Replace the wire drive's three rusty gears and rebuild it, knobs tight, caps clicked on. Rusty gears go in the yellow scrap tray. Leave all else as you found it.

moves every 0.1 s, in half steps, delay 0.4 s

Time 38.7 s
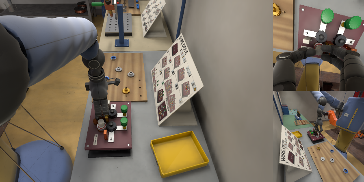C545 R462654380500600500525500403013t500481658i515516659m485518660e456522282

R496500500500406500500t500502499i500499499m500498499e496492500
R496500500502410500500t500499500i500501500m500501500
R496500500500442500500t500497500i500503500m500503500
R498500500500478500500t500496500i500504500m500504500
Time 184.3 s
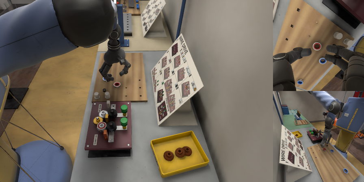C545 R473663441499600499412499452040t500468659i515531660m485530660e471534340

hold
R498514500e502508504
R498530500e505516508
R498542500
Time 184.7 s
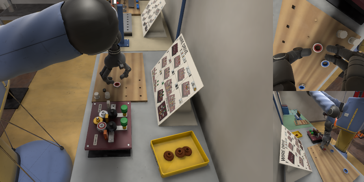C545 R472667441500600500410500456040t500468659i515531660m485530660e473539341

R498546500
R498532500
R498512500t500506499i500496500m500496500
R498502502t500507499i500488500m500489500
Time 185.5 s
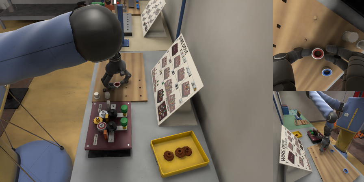C545 R473678441500600500410500455034t500471658i515529660m485528660e475545343

Rt500504499i500499499m500496499
Ri500498500
Rt500503500
R496496500
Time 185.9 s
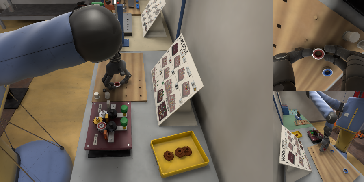C545 R473679441500600500410500455031t500473658i515526659m485527659e475546343

R496484500
R498466500500502500500
R498450500500506500500
R498436498500514500500
R495414489500536500500t500504498i500499499m500495498e489460473
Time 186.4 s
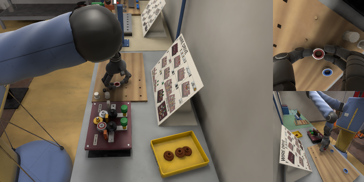C545 R473678441500600500410500455030t500473658i515524659m485527660e475546343

R489398473498562500500t500505498e487454455
R483400441498576500500i500498500m500494498e486460427
R478418408498582500500t500505498i500498500e483464399
R473444386498586500500t500506498i500498500m500492497e473454386
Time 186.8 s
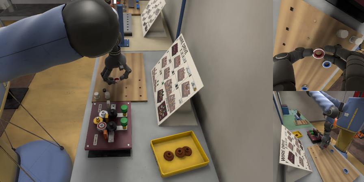C545 R473666441500600501407500464029t500474658i515524659m485527660e473541340

R470468377498586502500i500498500e469460383
R468484371498586502500t500506497e463464379
R467496369498586502500e462484375
R468506373498584502500t500507497i500499499m500490496e468514373
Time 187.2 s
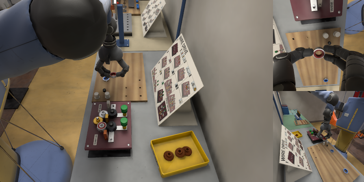C545 R470647425501600501402501521028t500474658i515522659m485527661e470530324

R471516379498580502500e471532379
R478530410498568502500e480536412
R484540445498550502500
R491532477496528500500
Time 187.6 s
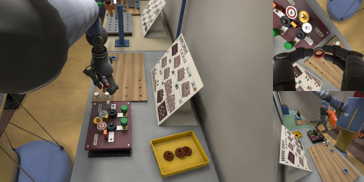C545 R464645396501600501436500577027t500475658i515521658m485527661e462523297

R495514494498512500500
R496504500498504500500
hold
R498498500500500500500
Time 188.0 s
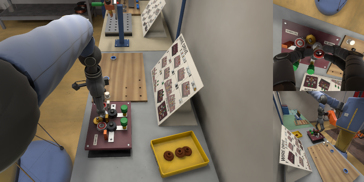C545 R460652379500600501476499597027t500475659i515520658m485527661e458530277

hold
hold
hold
R498510502
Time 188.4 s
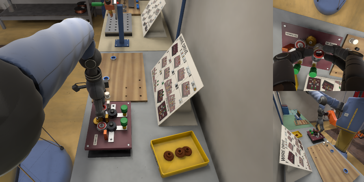C545 R460653378500600500480500598026t500475659i515520658m485527661e458531277

R498524500
R500530500
R498528500
R496522500
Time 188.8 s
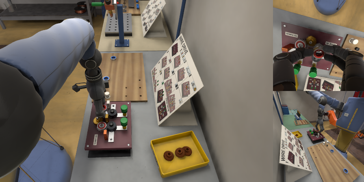C545 R460653378500600500480500598026t500475659i515520658m485527661e458531277

R498512502e502506500
R498504502
Rt500504498i500501501m500492497
R498500500t500503499i500502501
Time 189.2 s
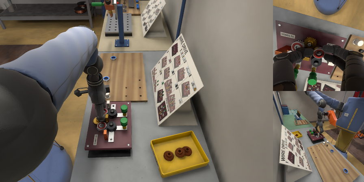C545 R460660378500600500480500598026t500475659i515520658m485527661e460536278

hold
hold
R498500502m500494498
R496500504t500501499i500499500m500498499
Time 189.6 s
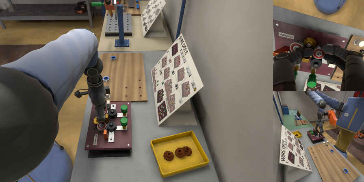C545 R460661378500600500480500598027t500475659i515521658m485527661e461536278

R496498504t500499500i500501500m500501500
R498494504t500498500i500502500m500503501
R498480502t500497500i500504500m500504501
R496462502500498500500t500504499i500499502m500495500
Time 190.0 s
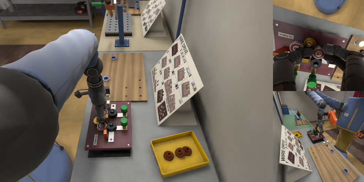C545 R460662378500600500480500598028t500474660i515522658m485527660e461536278

R495440513500486500500m500494499
R495428531500470500500e490456517
R493438567500452500500t500501500i500500499m500499500e504452558
R491456604500438500500t500502499i500498499m500499499e520462594
